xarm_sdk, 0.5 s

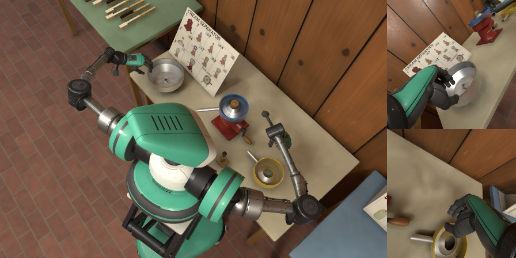R 481 -261 134, -18 12 -98, 81 -55 -22, 22, tips 15 28 124, 21 65 125, 4 65 125, -12 66 122, -28 68 110. L 473 506 133, 25 -25 -93, -64 68 -36, 28, tips 15 -26 124, 21 -68 125, 4 -69 125, -13 -69 122, -27 -71 109. Base. Camera -248 -277 1502, 38 25 -89, 56 -83 1
right.set_servo_cartesian([480.5, -261.4, 133.8, -167.3, 0.2, 56.1])
right.set_gripper_position(193)
right.move_thumb(15.3, 28.3, 124.0)
right.move_index(21.5, 64.9, 125.4)
right.move_middle(3.7, 65.3, 125.4)
right.move_ring(-12.2, 65.7, 121.7)
right.move_little(-27.5, 67.7, 109.6)
left.set_servo_cartesian([472.7, 506.0, 133.2, -159.1, 0.6, -136.7])
left.set_gripper_position(245)
left.move_thumb(15.2, -25.7, 124.0)
left.move_index(21.1, -68.3, 125.1)
left.move_middle(3.8, -68.5, 125.3)
left.move_ring(-12.6, -69.3, 121.9)
left.move_little(-27.3, -71.2, 109.2)
base.move(0.0, 0.0, 0.0)

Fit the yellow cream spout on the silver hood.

right.set_servo_cartesian([441.2, -342.6, 86.4, -168.5, 0.2, 58.2])
right.set_gripper_position(195)
right.move_thumb(15.5, 28.2, 124.0)
right.move_index(21.4, 64.1, 125.4)
right.move_middle(4.5, 65.5, 125.0)
right.move_ring(-12.2, 65.9, 121.8)
right.move_little(-27.1, 67.4, 109.6)
left.set_servo_cartesian([472.8, 506.2, 133.1, -159.1, 0.6, -136.7])
left.set_gripper_position(248)
left.move_thumb(15.3, -25.4, 124.0)
left.move_index(21.1, -68.5, 125.2)
left.move_middle(3.8, -67.9, 125.3)
left.move_little(-27.2, -71.1, 109.2)
